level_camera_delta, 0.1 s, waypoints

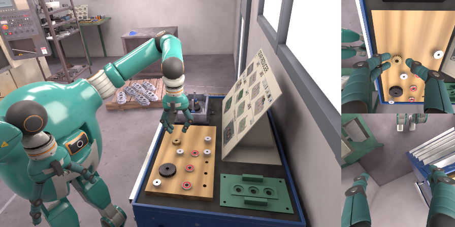R -303 461 388, 0 100 0, 60 0 80, 126, tips 0 -75 146, 12 74 147, -12 74 147. L -16 498 700, 0 100 1, 97 0 -23, 32, tips 0 25 145, 12 -24 147, -12 -24 147. Base. Camera 1534, -4 52 85, 100 8 0

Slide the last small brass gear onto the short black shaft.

R500500499i500500500m500500500 L496504486499499499499t500500500i500500500m500500500 B500500500
